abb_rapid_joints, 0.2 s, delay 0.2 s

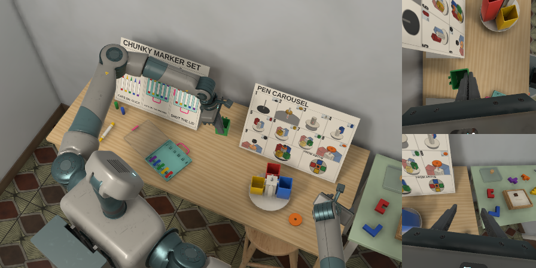R joints 58 71 -64 112 -129 60 46, 670 -448 134, 63 0 -78, 0 -100 0, 74. L joints 100 31 -111 98 -84 60 -1, 646 96 132, 10 -21 -97, -91 -40 -1, 2. Torso joints 671. Base. Camera -186 -591 1775, 39 38 -84, 65 -76 -4
T_ROB_R: MoveAbsJ [57.9,70.6,-64.1,112.0,-128.6,60.1,46.4], vmax, fine, tool0;
T_ROB_R: g_MoveTo 73.8;
T_ROB_L: MoveAbsJ [99.6,30.8,-110.5,98.5,-84.5,59.6,-0.7], vmax, fine, tool0;
T_ROB_L: g_MoveTo 1.7;
Set_torso [670.8];
Set_base [0.0,0.0,0.0];

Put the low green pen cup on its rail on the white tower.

T_ROB_L: MoveAbsJ [105.5,28.4,-110.0,115.0,-87.5,60.1,19.6], vmax, fine, tool0;
T_ROB_L: g_MoveTo 0.1;
Set_base [0.1,0.1,0.0];
